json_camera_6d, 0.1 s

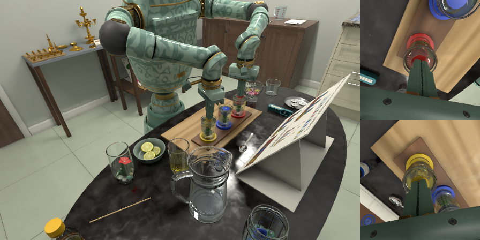R 110 -18 760, 4 81 58, -36 -53 77, 1. L 264 -118 881, 5 81 58, -87 -25 43, 0. Base. Camera 1300, -5 -81 -58
{"right": {"position": [0.110, -0.018, 0.760], "rotation": [-0.934, 0.238, -0.268, -0.356, -0.535, 0.766], "gripper": 0.001}, "left": {"position": [0.264, -0.118, 0.881], "rotation": [-0.498, 0.523, -0.692, -0.866, -0.252, 0.433], "gripper": 0.000}, "base": [0.000, 0.000, 0.000]}

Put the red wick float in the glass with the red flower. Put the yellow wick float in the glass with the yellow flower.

{"right": {"position": [0.110, -0.012, 0.764], "rotation": [-0.934, 0.238, -0.268, -0.356, -0.534, 0.767], "gripper": 0.004}, "left": {"position": [0.265, -0.112, 0.886], "rotation": [-0.499, 0.522, -0.692, -0.865, -0.250, 0.435], "gripper": 0.000}, "base": [0.000, 0.000, 0.000]}
